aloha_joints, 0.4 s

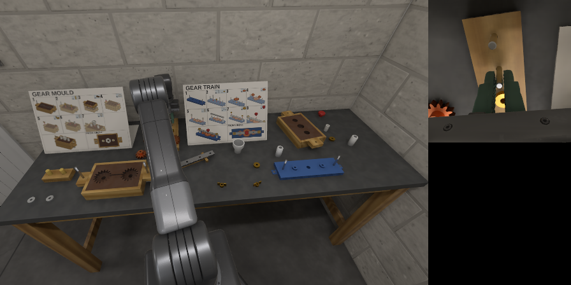R joints -3 73 30 0 77 13, 801 -31 60, 0 0 -100, -18 -98 0, 10. Torso joints 458. Base. Camera -87 -23 705, 70 -20 -69, -27 -96 0
[-0.046, 1.273, 0.518, 0.001, 1.351, 0.223, 0.09, 0.458, 0.000, 0.000, 0.000]

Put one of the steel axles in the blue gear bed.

[-0.047, 1.261, 0.514, 0.001, 1.367, 0.223, 0.00, 0.458, 0.000, 0.000, 0.000]
